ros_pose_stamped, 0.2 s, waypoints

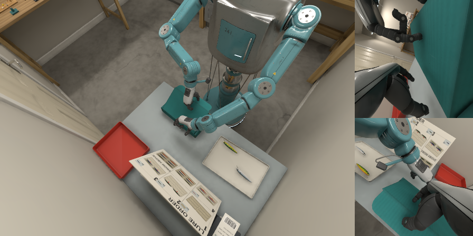R 476 19 138, -26 19 -95, 96 7 -25, 30, tips 15 16 124, 14 79 125, 6 44 74. L 628 36 79, 42 -16 -89, 1 98 -18, 48, tips 15 -4 124, 15 -89 126, 6 -44 74. Base. Camera 828 323 1005, -24 -34 -91, -66 74 -11
right_pose: {position: {x: 0.4756, y: 0.0190, z: 0.1381}, orientation: {x: -0.681, y: -0.714, z: 0.021, w: 0.163}}
right_gripper: {position: 0.0301}
right_thumb: {thumb_x: 0.0152, thumb_y: 0.0161, thumb_z: 0.1240}
right_index: {index_x: 0.0144, index_y: 0.0787, index_z: 0.1254}
right_middle: {middle_x: 0.0064, middle_y: 0.0438, middle_z: 0.0741}
left_pose: {position: {x: 0.6281, y: 0.0364, z: 0.0786}, orientation: {x: -0.015, y: 0.973, z: -0.087, w: 0.215}}
left_gripper: {position: 0.0476}
left_thumb: {thumb_x: 0.0150, thumb_y: -0.0039, thumb_z: 0.1242}
left_index: {index_x: 0.0154, index_y: -0.0892, index_z: 0.1257}
left_middle: {middle_x: 0.0063, middle_y: -0.0438, middle_z: 0.0744}
base: {forward: 0.0000, left: 0.0000, turn_left: 0.000}

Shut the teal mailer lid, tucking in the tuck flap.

right_pose: {position: {x: 0.4710, y: 0.0193, z: 0.1359}, orientation: {x: -0.681, y: -0.717, z: 0.007, w: 0.146}}
right_gripper: {position: 0.0292}
right_thumb: {thumb_x: 0.0145, thumb_y: 0.0165, thumb_z: 0.1240}
right_index: {index_x: 0.0143, index_y: 0.0771, index_z: 0.1254}
right_middle: {middle_x: 0.0064, middle_y: 0.0438, middle_z: 0.0734}
left_pose: {position: {x: 0.6223, y: 0.0358, z: 0.0576}, orientation: {x: -0.014, y: 0.973, z: -0.088, w: 0.215}}
left_gripper: {position: 0.0474}
left_index: {index_x: 0.0155, index_y: -0.0893, index_z: 0.1257}
left_middle: {middle_x: 0.0061, middle_y: -0.0439, middle_z: 0.0739}
base: {forward: -0.0001, left: 0.0000, turn_left: 0.000}
